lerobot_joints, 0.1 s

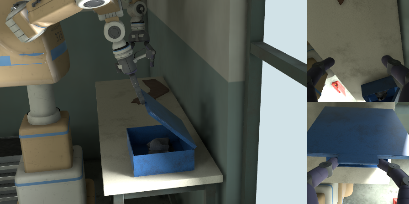R joints 123 43 -125 135 -65 -9 -93, 359 -284 238, 30 0 -95, 0 -100 0, 64, tips 0 -41 146, 0 40 146. L joints 104 28 -106 95 -70 14 -41, 417 182 222, 0 -17 -99, 94 -33 6, 80, tips 0 48 146, 0 -48 147. Torso joints 567. Base. Camera 223 -1614 700, 13 93 -34, 99 -15 -4
{"right_j1.pos": 123.0, "right_j2.pos": 43.1, "right_j3.pos": -125.0, "right_j4.pos": 134.9, "right_j5.pos": -64.6, "right_j6.pos": -8.9, "right_j7.pos": -93.5, "right_grip.pos": 51, "right_thumb_x.pos": 0.0, "right_thumb_y.pos": -40.5, "right_thumb_z.pos": 145.8, "right_index_x.pos": 0.0, "right_index_y.pos": 40.2, "right_index_z.pos": 146.4, "left_j1.pos": 103.6, "left_j2.pos": 28.0, "left_j3.pos": -105.8, "left_j4.pos": 95.2, "left_j5.pos": -70.0, "left_j6.pos": 14.0, "left_j7.pos": -41.2, "left_grip.pos": 63, "left_thumb_x.pos": 0.0, "left_thumb_y.pos": 48.4, "left_thumb_z.pos": 146.4, "left_index_x.pos": 0.0, "left_index_y.pos": -47.8, "left_index_z.pos": 147.0, "t1.pos": 567.5, "forward.pos": 0.0, "left.pos": 0.0, "turn_left.pos": 0.0}

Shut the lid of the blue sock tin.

{"right_j1.pos": 115.2, "right_j2.pos": 43.0, "right_j3.pos": -124.6, "right_j4.pos": 135.0, "right_j5.pos": -64.9, "right_j6.pos": -10.4, "right_j7.pos": -93.2, "right_grip.pos": 39, "right_thumb_x.pos": 0.0, "right_thumb_y.pos": -26.4, "right_thumb_z.pos": 143.9, "right_index_x.pos": 0.0, "right_index_y.pos": 18.0, "right_index_z.pos": 142.5, "left_j1.pos": 103.6, "left_j2.pos": 27.9, "left_j3.pos": -105.8, "left_j4.pos": 95.2, "left_j5.pos": -70.0, "left_j6.pos": 14.1, "left_j7.pos": -41.2, "left_grip.pos": 64, "left_thumb_x.pos": 0.0, "left_thumb_y.pos": 47.7, "left_thumb_z.pos": 146.2, "left_index_x.pos": 0.0, "left_index_y.pos": -48.2, "left_index_z.pos": 147.0, "t1.pos": 566.9, "forward.pos": 0.0, "left.pos": -0.1, "turn_left.pos": 0.0}
